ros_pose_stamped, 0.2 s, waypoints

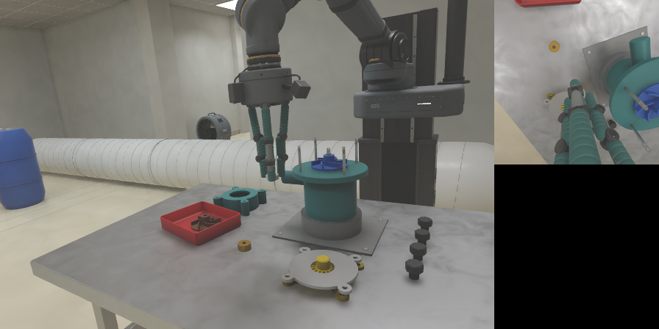R 651 -120 931, 0 0 -100, -91 -41 -1, 23. Camera 1204 192 1104, -81 -54 -23, -54 84 -9
pose: {position: {x: 0.6508, y: -0.1203, z: 0.9313}, orientation: {x: -0.839, y: 0.544, z: -0.001, w: 0.002}}
gripper: {position: 0.0232}

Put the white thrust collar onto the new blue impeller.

pose: {position: {x: 0.6295, y: -0.1089, z: 0.9830}, orientation: {x: -0.843, y: 0.538, z: 0.002, w: 0.001}}
gripper: {position: 0.0138}
